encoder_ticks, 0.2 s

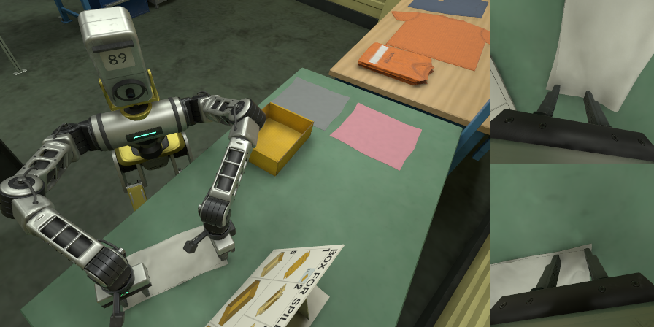R joints 110 18 -114 61 -65 85 -147, 565 -139 836, 1 0 -100, 7 -100 0, 46. L joints 120 15 -128 73 -52 75 136, 526 110 835, -1 0 -100, -100 -7 1, 46. Torso joints 217. Base. Camera 868 27 1622, -59 27 -76, 40 92 2
3299,2256,751,2737,1307,3012,376,46,3418,2222,589,2874,1459,2902,3593,46,217,0,0,2048

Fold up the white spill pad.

3319,2252,738,2731,1327,3020,368,50,3425,2219,594,2861,1465,2918,3586,50,217,0,0,2048
